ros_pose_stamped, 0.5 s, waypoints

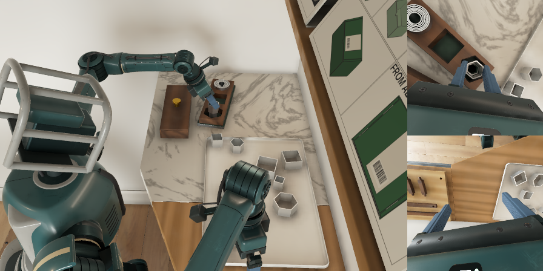R 370 -300 247, 0 0 -100, 0 100 0, 110. L 535 424 80, 50 2 -87, 5 -100 1, 34. Base. Camera 162 -763 986, 21 73 -65, 96 -27 0
right_pose: {position: {x: 0.3702, y: -0.3004, z: 0.2469}, orientation: {x: 0.000, y: 1.000, z: 0.000, w: 0.000}}
right_gripper: {position: 0.1100}
left_pose: {position: {x: 0.5347, y: 0.4241, z: 0.0799}, orientation: {x: -0.966, y: -0.023, z: -0.257, w: 0.003}}
left_gripper: {position: 0.0337}
base: {forward: 0.0000, left: 0.0000, turn_left: 0.000}

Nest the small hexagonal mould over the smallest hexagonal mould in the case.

right_pose: {position: {x: 0.3701, y: -0.3004, z: 0.2469}, orientation: {x: 0.000, y: 1.000, z: 0.000, w: 0.000}}
left_pose: {position: {x: 0.5347, y: 0.4252, z: 0.0666}, orientation: {x: -0.966, y: -0.020, z: -0.257, w: 0.002}}
left_gripper: {position: 0.0252}
